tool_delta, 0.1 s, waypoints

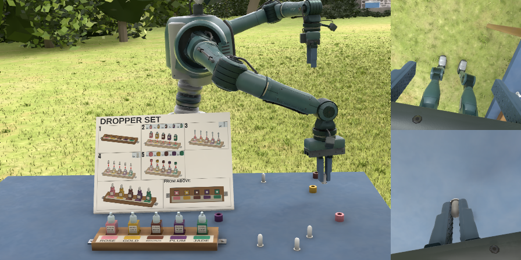R 366 539 1436, 1 100 -1, -99 1 -16, 10. L 443 262 1974, 0 100 0, -8 0 -100, 110. Base. Camera 612, -1 25 97, 100 4 0

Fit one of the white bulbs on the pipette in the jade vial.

R535584485499499484490 L500500500 B500500500
